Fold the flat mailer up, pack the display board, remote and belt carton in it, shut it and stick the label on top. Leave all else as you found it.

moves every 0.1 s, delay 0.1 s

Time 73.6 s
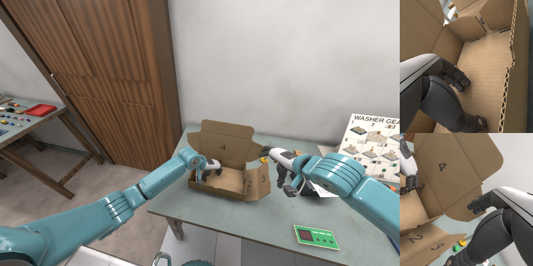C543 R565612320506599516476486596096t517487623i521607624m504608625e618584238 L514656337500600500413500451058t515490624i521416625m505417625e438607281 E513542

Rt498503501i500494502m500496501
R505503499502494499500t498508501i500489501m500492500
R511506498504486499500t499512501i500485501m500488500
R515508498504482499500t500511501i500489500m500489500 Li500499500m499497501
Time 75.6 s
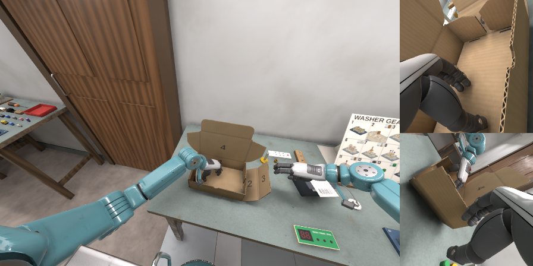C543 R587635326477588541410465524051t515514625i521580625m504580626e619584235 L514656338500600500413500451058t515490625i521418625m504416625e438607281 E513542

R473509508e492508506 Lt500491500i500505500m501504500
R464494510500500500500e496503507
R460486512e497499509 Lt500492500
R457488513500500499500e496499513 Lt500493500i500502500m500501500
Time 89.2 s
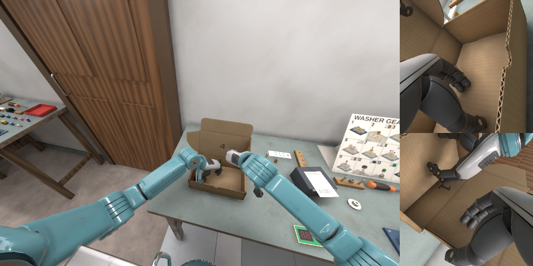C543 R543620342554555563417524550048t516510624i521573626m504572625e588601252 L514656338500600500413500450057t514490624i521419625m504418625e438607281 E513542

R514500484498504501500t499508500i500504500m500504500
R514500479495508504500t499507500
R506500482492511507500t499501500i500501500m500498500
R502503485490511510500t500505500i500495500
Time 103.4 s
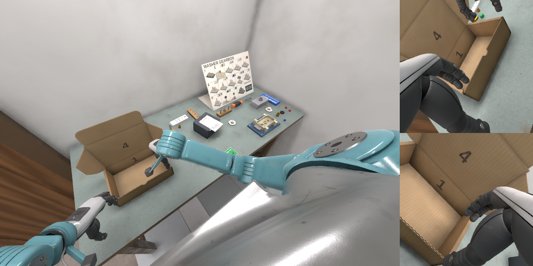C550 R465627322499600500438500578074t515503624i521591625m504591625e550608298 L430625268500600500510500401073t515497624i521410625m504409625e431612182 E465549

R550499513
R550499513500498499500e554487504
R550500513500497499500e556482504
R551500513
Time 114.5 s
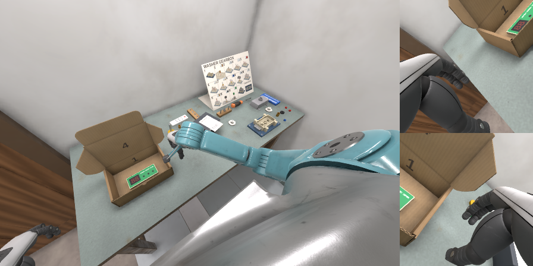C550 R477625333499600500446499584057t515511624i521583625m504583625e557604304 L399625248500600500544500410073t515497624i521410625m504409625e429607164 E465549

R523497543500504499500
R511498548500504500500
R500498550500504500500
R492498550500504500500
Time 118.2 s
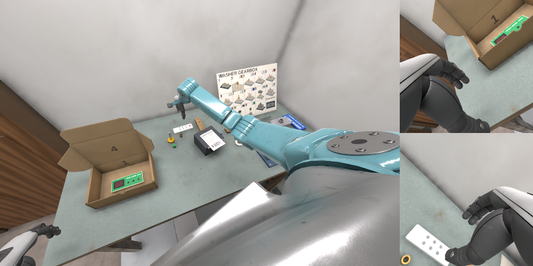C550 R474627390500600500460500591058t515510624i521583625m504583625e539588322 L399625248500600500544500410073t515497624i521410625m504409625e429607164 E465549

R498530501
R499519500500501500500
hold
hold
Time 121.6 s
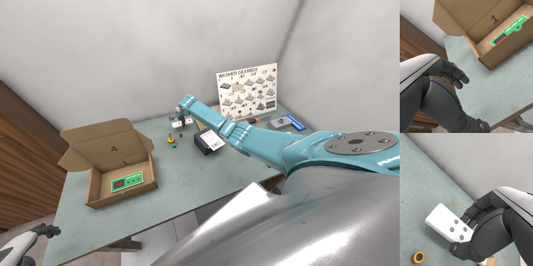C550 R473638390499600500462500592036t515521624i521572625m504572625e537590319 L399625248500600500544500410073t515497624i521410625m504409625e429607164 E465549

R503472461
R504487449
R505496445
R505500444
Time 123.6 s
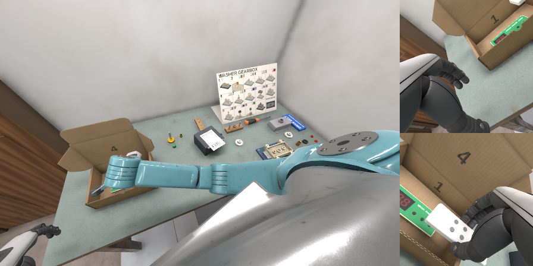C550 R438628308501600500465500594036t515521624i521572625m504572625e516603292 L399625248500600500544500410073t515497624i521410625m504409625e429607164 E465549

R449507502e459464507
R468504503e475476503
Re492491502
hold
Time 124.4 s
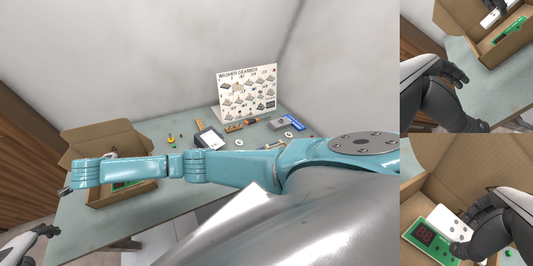C550 R418631308500600500464500593036t515521624i521572625m504572625e500589295 L399625248500600500544500410073t515497624i521410625m504409625e429607164 E465549

R499524500e500498503
R499534500t501512498e499497503
R499536500e498496502
R500530500e496496502
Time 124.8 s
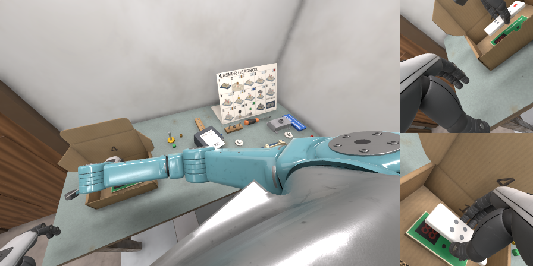C550 R418642308500600500464500593036t515521624i521572625m504572625e499588296 L399625248500600500544500410073t515497624i521410625m504409625e429607164 E465549

R500521500e496495501
R500513500t501506499i500496499m500497499e497496501
Rt499500500i500499500m500499500
Rt500499500i500501500m500501500
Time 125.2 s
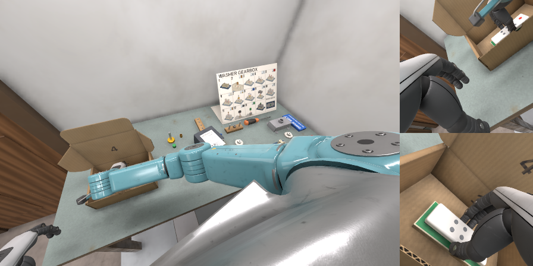C550 R418650308500600500464500593036t516521624i521572625m504572625e498586296 L399625248500600500544500410073t515497624i521410625m504409625e429607164 E465549

Rt500499500i500502500m500502500
Rt500499500i500503500m500503500
Rt500498500i500503500m500503500
Rt500492500i500508500m500508500
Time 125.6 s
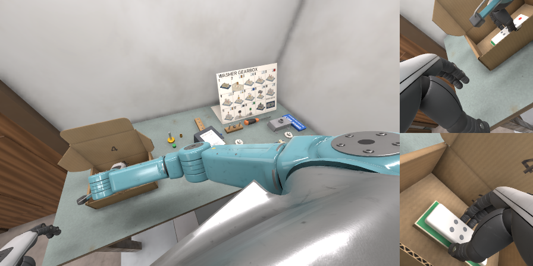C550 R418650308500600500464500593040t515519624i521574625m504574625e498586296 L399625248500600500544500410073t515497624i521410625m504409625e429607164 E465549

Rt500491500i500509500m500509500
hold
hold
hold
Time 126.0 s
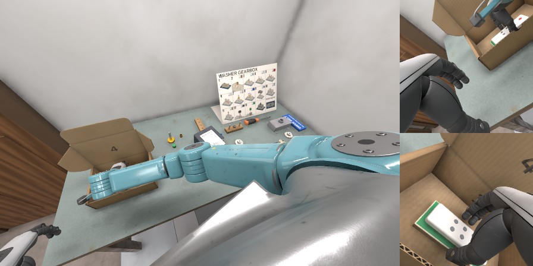C550 R418650308500600500464500593059t515510624i521584625m504584625e498586296 L399625248500600500544500410073t515497624i521410625m504409625e429607164 E465549

hold
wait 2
R501478497e500490514
R503457494t500498500i500502500m500502500e500478526
R511450494501500500500t500492500i500508500m500507500e504474532
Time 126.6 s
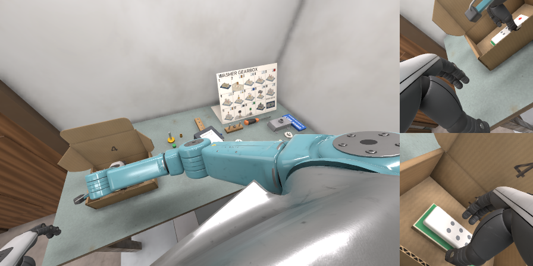C550 R418641307499600500464500593060t515509624i521584625m504584625e498582302 L399625248500600500544500410073t515497624i521410625m504409625e429607164 E465549

R521456495t500493500i500507500m500507500e510478532
R536472497e522490531
R547486500
R553494503499501499500
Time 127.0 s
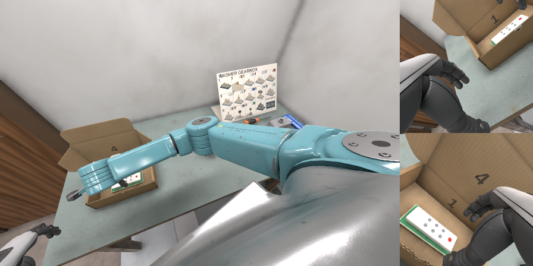C550 R432628306499600501464499593073t515503624i521591625m504591625e507578315 L399625248500600500544500410073t515497624i521410625m504409625e429607164 E465549

R554496505499503499500
R553496509500505499500e540503521
R553496513500507499500e540500519
R551495518500510499500e541499516
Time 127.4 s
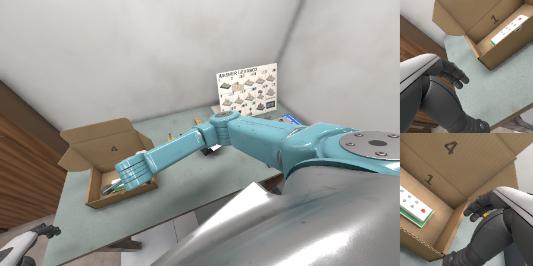C550 R454626309499600500471499596074t515503624i521591625m504591625e525579324 L399625248500600500544500410073t515497624i521410625m504409625e429607164 E465549

R548495523500511499500e541498513
R542495531500512499500e539495512
R534495539499513499500e536492511
R523495546500513499500e527489509
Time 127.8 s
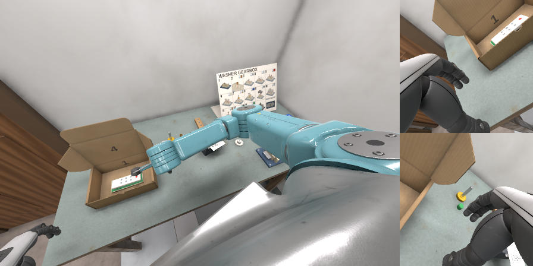C550 R472624322500600500488500599074t515503624i521591625m504591625e541577329 L399625248500600500544500410073t515497624i521410625m504409625e429607164 E465549

R513496550500512500500e519488508
R507496552500512500500e511488507
R504496550500511500500
R502497531
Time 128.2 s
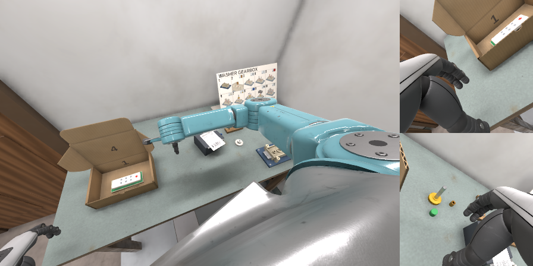C550 R476622342500600500504500600074t515503624i521591625m504591625e547573332 L399624248500600500544500410073t515497624i521410625m504409625e429607164 E465549

R501499511501502500500
hold
hold
hold
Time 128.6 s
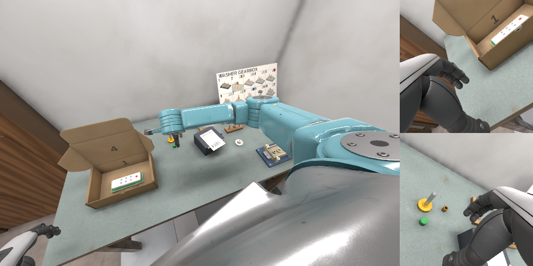C550 R477622347500600500507500600074t515503624i521591625m504591625e547572332 L399624248500600500544500410073t515497624i521410625m504409625e429607164 E465549

hold
B500498498
B500491491
B500480482
B499468472
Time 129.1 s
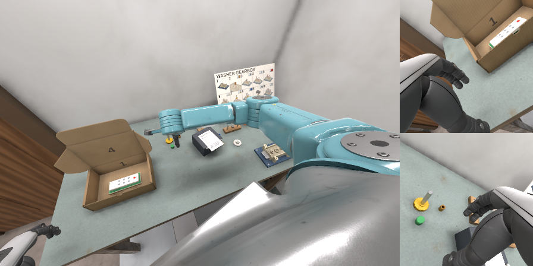C549 R477622347500600501507499600074t515503624i521591625m504591625e548572333 L399625248500600500544500410073t515497624i521410625m504409625e430607165 E465549

B499458464
B498450457
B497444451
B497439446
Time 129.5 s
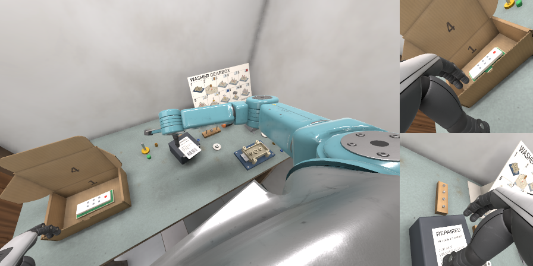C550 R477622347500600500507500600074t515503624i521591625m504591625e548572332 L399625248500600500544500410073t515497624i521410625m504409625e430607164 E465549

B497436443
B497435442
B496436443
B496438445
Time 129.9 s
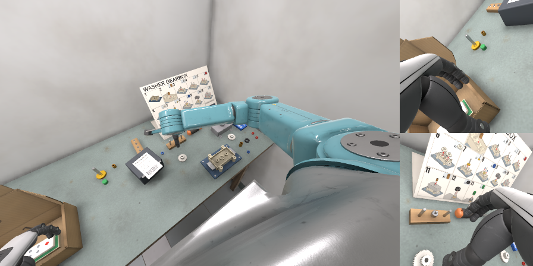C550 R477622347500600500507500600074t515503624i521591625m504591625e542572331 L399625248500600500544500410073t515497624i521410625m504409625e428607160 E465549

B497442449
B498448454
B498455460
B499463467
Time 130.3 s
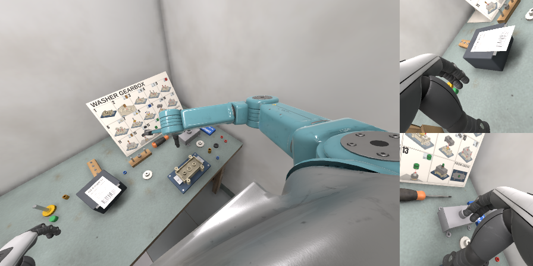C550 R476622347500600500507500600074t515503624i521591625m504591625e543572331 L399624248500600500544500410073t515497624i521410625m504409625e428607161 E465549

B500473476
B500484486
hold
hold
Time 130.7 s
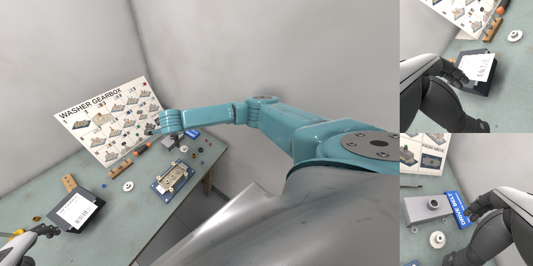C550 R476622347499600500507500600074t515503624i521591625m504591625e547572332 L399624248500600500544500410073t515497624i521410625m504409625e429607164 E465549

hold
hold
hold
hold
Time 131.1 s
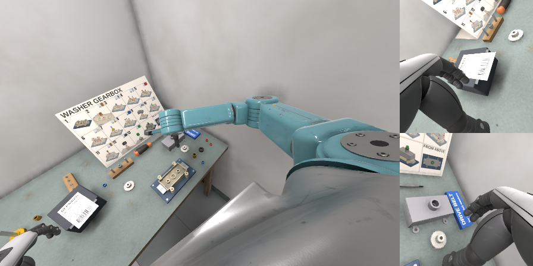C550 R476622347500600500507500600074t515503624i521591625m504591625e547572332 L399624248500600500544500410073t515497624i521410625m504409625e429607164 E465549

hold
hold
Re501514493
Re501526486
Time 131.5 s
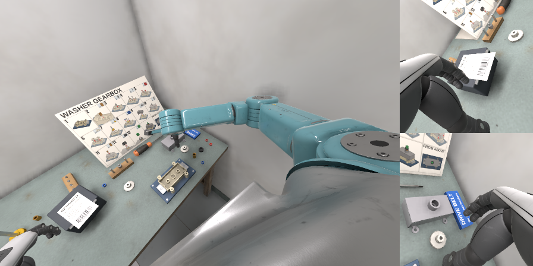C550 R476622347500600500507500600074t515503624i521591625m504591625e548574331 L399624248500600500544500410073t515497624i521410625m504409625e429607164 E465549

Re500531482
Re498530481
Re496529480
Re495528478
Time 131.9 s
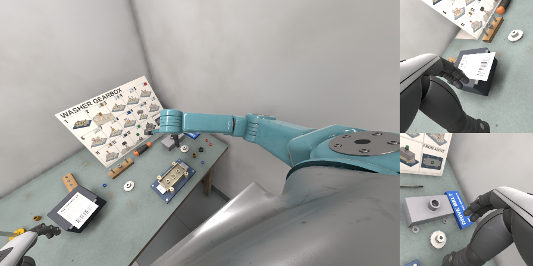C550 R476622347500600500507500600074t515503624i521591625m504591625e547587323 L399624248500600500544500410073t515497624i521410625m504409625e429607164 E465549

Re493526476
Re491525475
Re492519480
hold
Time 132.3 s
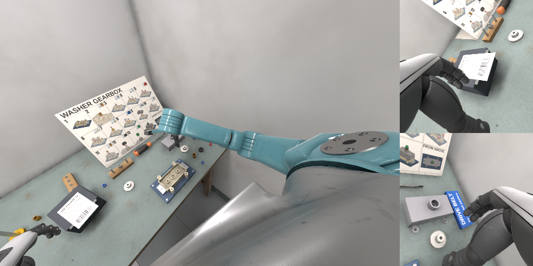C550 R477622347500600500507500600074t515503624i521591625m504591625e544597314 L399624248500600500544500410073t515497624i521410625m504409625e429607164 E465549

hold
hold
R503503512500507500500
R506506523500515500500
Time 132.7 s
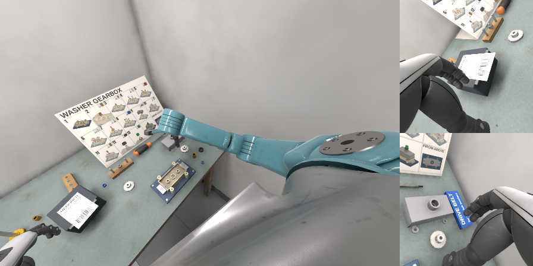C550 R477622347500600500508500600074t515503624i521591625m504591625e544597313 L399624248500600500544500410073t515497624i521410625m504409625e429607164 E465549

R507507528500518500500
R507507528500517500500
R507507527500517500500
R508507527500518500500
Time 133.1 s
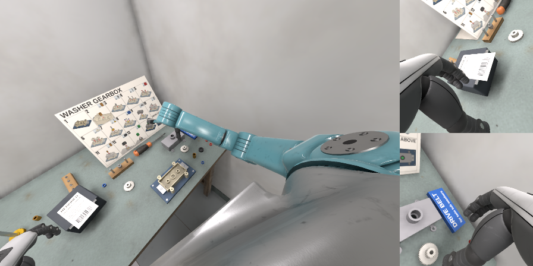C550 R480625361500600500536500593074t515503624i521591625m504591625e538595314 L399624248500600500544500410073t515497624i521410625m504409625e429607164 E465549

R508508529501518500500
R509510529501517500500
R510514527500513500500
R512519525500508500500
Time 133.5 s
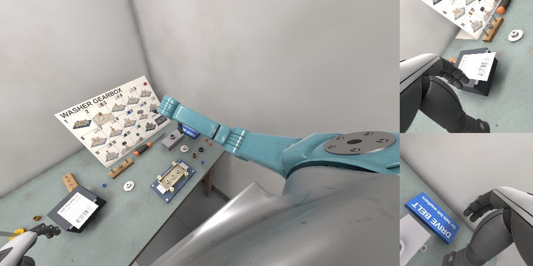C550 R484630373500600499558500582074t515503624i521591625m504591625e532592316 L399624248500600500544500410073t515497624i521410625m504409625e429607164 E465549

R513522521501504500500
R512521517
R507513510
hold
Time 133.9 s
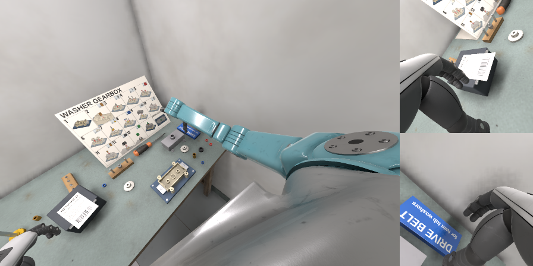C550 R488638380500600500561500579074t515503624i521591625m504591625e532592317 L399624248500600500544500410073t515497624i521410625m504409625e429607164 E465549

hold
R501500499
hold
hold
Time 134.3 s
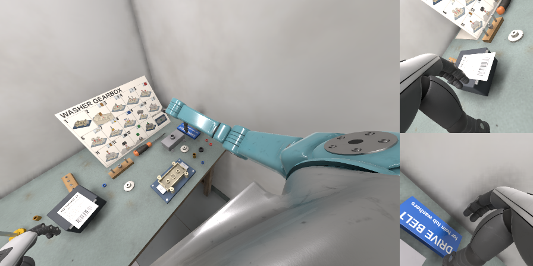C550 R489638380500600500560500580074t515503624i521591625m504591625e533592317 L399624248500600500544500410073t515497624i521410625m504409625e429607164 E465549

R500512501
R500524502
R500528501
R500525501
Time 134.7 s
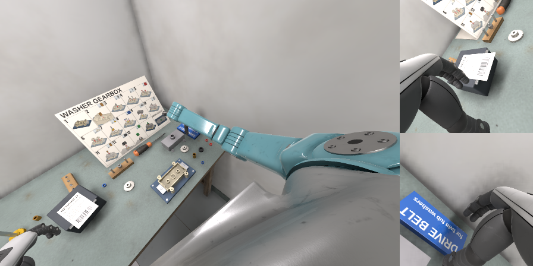C550 R489646380500600500560500580074t515503624i521591625m504591625e531593315 L399624248500600500544500410073t515497624i521410625m504409625e429607164 E465549

R500522501
R500518500
R500510500
R500504500
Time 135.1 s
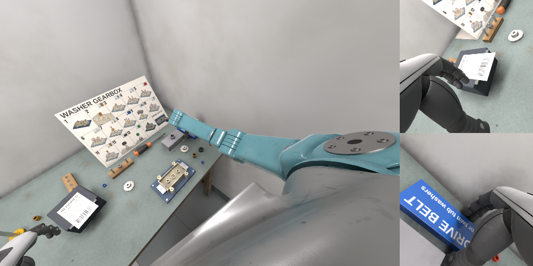C550 R489653381500600500560500580074t515503624i521591625m504591625e529593314 L399624248500600500544500410073t515497624i521410625m504409625e429607164 E465549

hold
R500500500t500503500i500497500m500497500
Rt500509500i500492500m500492500
Rt500513500i500488500m500488500
Rt500506500i500494500m500492500
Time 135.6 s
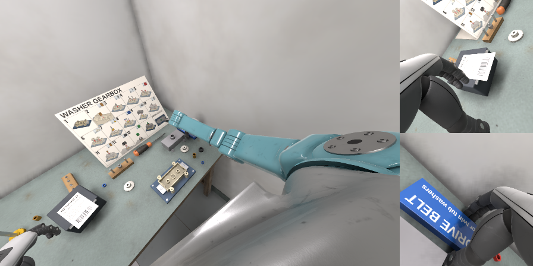C550 R489653381500600500560500580067t515506624i521587625m504588625e529593314 L399624248500600500544500410073t515497624i521410625m504409625e429607164 E465549

Rt500504500i500497500m500499500
Rt500509499i500495499m500499499
Rt501515498i500491499m500497499
Rm500496499
Rt501514498i500489499m500494499
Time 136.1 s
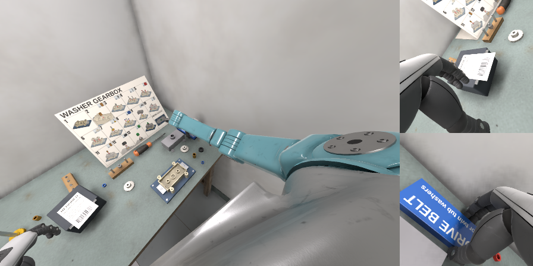C550 R489654381500600500560500580051t515515624i521580625m504581625e529593314 L399624248500600500544500410073t515497624i521410625m504409625e429607164 E465549

Rm500493499
hold
Ri499490499
hold
R500497500
R499481499e506497505
R499464498
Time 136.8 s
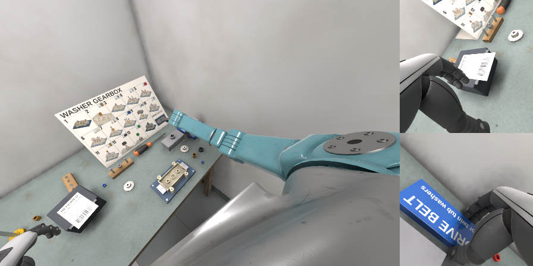C550 R489652380500600500560500580051t515515624i521580625m504580625e530593314 L399624248500600500544500410073t515497624i521410625m504409625e429607164 E465549

R497456494
R496457488
R492460476499499500500
R490466466499497500500
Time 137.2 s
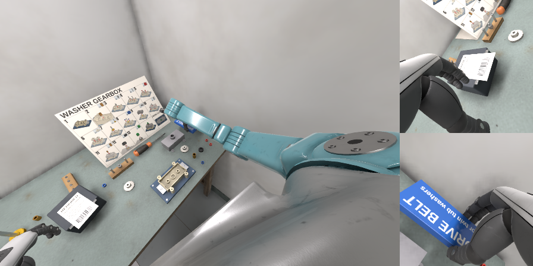C550 R487634377500600501560500580051t515515624i521580625m504580625e533592316 L399625248500600500544500410073t515497624i521410625m504409625e429607164 E465549

R489476462500491500500
R490485464500485499500e512507495
R492493470499482499500e515506497
R493498475499481500500
